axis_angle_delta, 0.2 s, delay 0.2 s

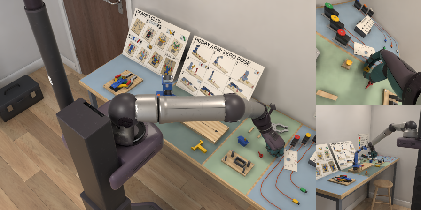R 590 -356 23, -1 0 -100, -1 -100 0, 14, tips 15 31 124, 24 60 126, 6 61 125, -10 41 57, -21 41 52. Base. Camera -390 -588 1248, 50 49 -72, 67 -74 -3

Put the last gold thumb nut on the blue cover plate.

position: 0.0 0.0 1.7; gripper: 0.0; thumb: 0.1 1.1 -0.3; index: -0.1 -0.5 -0.2; middle: 0.0 -0.5 -0.2; ring: 0.0 0.3 -0.1; little: 0.0 0.1 0.0
base: 0.0 0.0 0.0
